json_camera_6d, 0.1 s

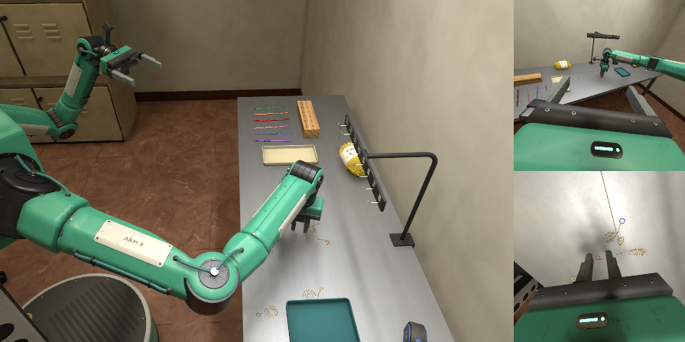R 127 165 1075, 1 72 69, 96 18 -21, 25. L -339 -296 1098, 86 45 -24, -49 59 -65, 110. Camera 865, 0 -75 -66
{"right": {"position": [0.127, 0.165, 1.075], "rotation": [0.277, -0.667, 0.692, 0.961, 0.183, -0.208], "gripper": 0.025}, "left": {"position": [-0.339, -0.296, 1.098], "rotation": [0.150, -0.674, -0.724, -0.486, 0.587, -0.647], "gripper": 0.110}}

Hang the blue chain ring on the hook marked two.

{"right": {"position": [0.137, 0.159, 1.077], "rotation": [0.415, -0.651, 0.635, 0.909, 0.277, -0.311], "gripper": 0.025}, "left": {"position": [-0.338, -0.296, 1.099], "rotation": [0.149, -0.674, -0.724, -0.486, 0.588, -0.647], "gripper": 0.110}}
